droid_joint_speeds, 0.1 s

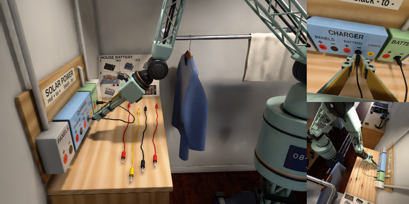R joints 79 42 123 -8 -36 2, 235 -870 118, 24 -74 -63, -95 -31 1, 14. Torso joints 195. Base. Camera 935 -405 541, -87 -26 -41, -28 96 -2

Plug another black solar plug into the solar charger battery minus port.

[0.00, 0.03, -0.08, -0.01, 0.01, 0.02, 1.00, 0.000, 0.000, 0.000, 0.00]
